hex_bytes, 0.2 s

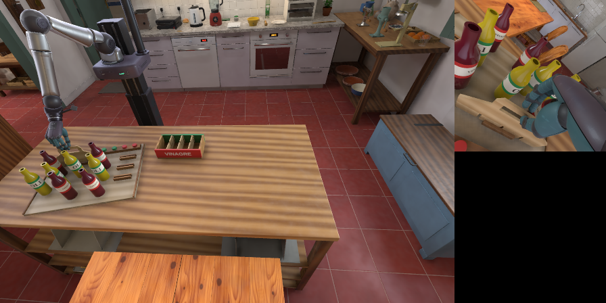R -897 709 832, 1 99 -10, 14 -10 -98, 12, tips 15 33 125, 23 60 126, 7 61 125, -10 40 66, -22 39 60. Base. Camera 860, -5 69 72, 100 7 0

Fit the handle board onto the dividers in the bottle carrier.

8067FA81C800800800F7380181E8018017DF8028007DE801800800800800800800800800800
